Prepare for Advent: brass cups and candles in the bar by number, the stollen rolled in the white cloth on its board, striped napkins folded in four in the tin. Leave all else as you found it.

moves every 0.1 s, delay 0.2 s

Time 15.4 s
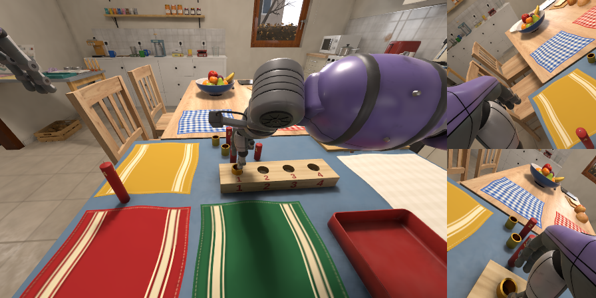C535 R512560332496600503494497600037t515520624i524572625m507573625r490540566e591520287 L421516309500600500505500400096t515512623i521394624m504394625r487393622e381515243

R532490517499500497500
R527492523499500497500
R517495529
R509498534
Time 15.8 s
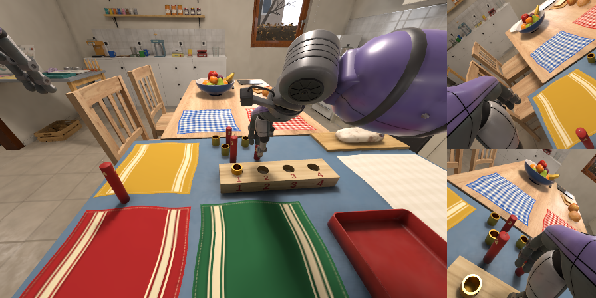C535 R525555337499600501494499600037t515520624i524572625m507573625r490540566e597519283 L421516309500600500505500400096t515512623i521394624m504394625r487393622e381515243

R503503535
R499508533
R498518522
R499525511
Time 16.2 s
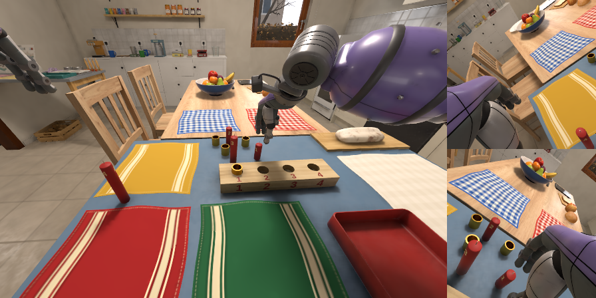C535 R529555351500600500494500600037t515520624i524572625m507573625r490540566e593521286 L421516309500600500505500400096t515512623i521394624m504394625r487393622e381515243

R500527503
R500522500e503508499
R500517499e502503499
R500511500e502502499
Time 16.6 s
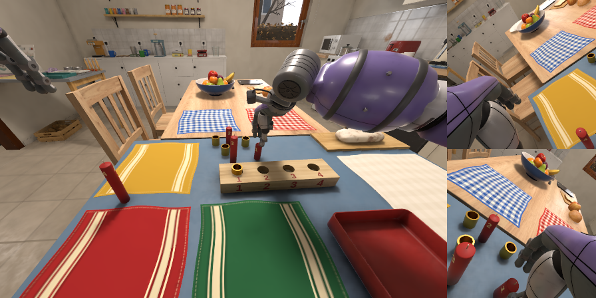C535 R529564355500600500494500600037t515520624i524572625m507573625r490540566e592525287 L421516309500600500505500400096t515512623i521394624m504394625r487393622e381515243

R500506500
hold
hold
hold
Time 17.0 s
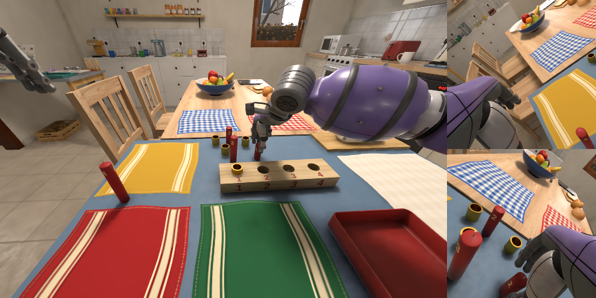C535 R528568355500600500494500600037t515520624i524572625m507573625r490540566e592525287 L421516309500600500505500400096t515512623i521394624m504394625r487393622e381515243

Rt500504500i500496500m500495500
hold
Rt500504500m500495500
Rt500503500i500496500m500495500
Rt500503500m500495500
